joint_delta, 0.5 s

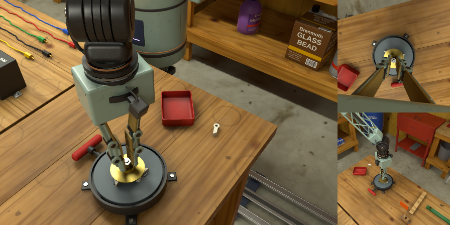R joints -38 44 95 0 41 -32, 683 508 95, 0 0 -100, 94 -35 0, 16. Torso joints 151. Camera 963 853 660, -55 -45 -70, -62 78 -1

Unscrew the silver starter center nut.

R500500500501501034484
